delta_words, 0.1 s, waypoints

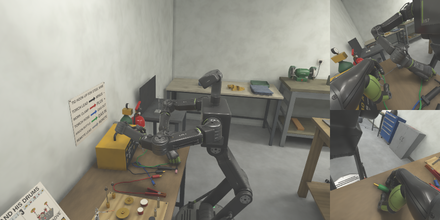R 92 951 1330, 25 96 11, 42 0 -91, 15, tips 17 25 106, 17 68 108, 6 43 74, -10 40 66, -22 39 60. L -135 755 1316, 40 91 13, -29 26 -92, 16, tips 17 -25 106, 17 -69 107, 7 -43 74, -10 -40 66, -21 -40 60. Base. Camera 947, 0 38 92, 100 -1 0

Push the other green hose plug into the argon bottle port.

R down 3 tipaway 0 close 1t500500500i500500500m500500500r500500500l501500499 L right 0 open 1t500500500i500500500m500500499r500500500l499500499 B500500500
